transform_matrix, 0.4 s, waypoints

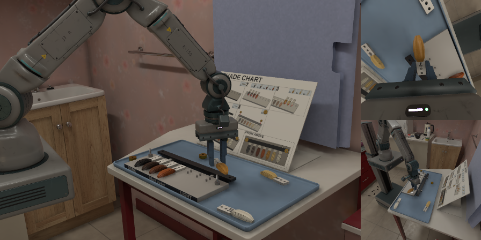R 563 -196 88, 0 1 -100, -95 31 0, 23. Base. Camera -50 -1037 510, 49 83 -27, 85 -52 -5
matrix: -0.310 -0.951 0.000 0.563 -0.951 0.310 0.011 -0.196 -0.010 0.003 -1.000 0.088; gripper: 0.023
base: 0.000 0.000 0.000

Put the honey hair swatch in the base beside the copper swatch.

matrix: -0.914 -0.406 -0.008 0.527 -0.406 0.914 0.012 -0.121 0.003 0.014 -1.000 0.076; gripper: 0.013
